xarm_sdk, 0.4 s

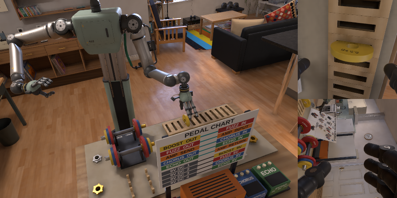R 440 -276 370, 18 98 4, -1 -4 100, 45, tips 0 -32 145, 23 31 146, 0 31 146, -23 31 147. L 438 539 127, 19 6 -98, -92 -32 -20, 103, tips 0 61 145, 23 -103 129, 0 -60 147, -23 -103 129. Base. Camera 1453 372 980, -81 -5 -59, -1 100 -8
right.set_servo_cartesian([440.2, -275.6, 370.0, 87.9, 0.2, 169.4])
right.set_gripper_position(303)
right.move_thumb(0.0, -32.0, 145.1)
right.move_index(23.0, 30.8, 146.1)
right.move_middle(0.0, 30.6, 146.3)
right.move_ring(-23.0, 30.5, 146.5)
left.set_servo_cartesian([438.1, 538.9, 126.7, -168.4, -0.3, -70.7])
left.set_gripper_position(692)
left.move_thumb(0.0, 60.9, 145.1)
left.move_index(23.0, -102.8, 129.1)
left.move_middle(0.0, -59.5, 146.6)
left.move_ring(-23.0, -102.5, 129.0)
base.move(0.0, 0.0, 0.0)

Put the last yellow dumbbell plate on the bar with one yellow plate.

right.set_servo_cartesian([440.3, -275.9, 369.9, 87.8, 0.2, 169.4])
right.set_gripper_position(307)
right.move_thumb(0.0, -32.4, 145.2)
right.move_index(23.0, 30.9, 146.0)
right.move_middle(0.0, 30.7, 146.2)
left.set_servo_cartesian([439.7, 539.3, 107.4, -172.3, 0.2, -70.7])
left.set_gripper_position(663)
left.move_thumb(0.0, 59.9, 145.1)
left.move_index(23.0, -102.0, 129.5)
left.move_middle(0.0, -55.5, 146.6)
left.move_ring(-23.0, -101.9, 129.8)
base.move(0.0, -0.1, 0.0)
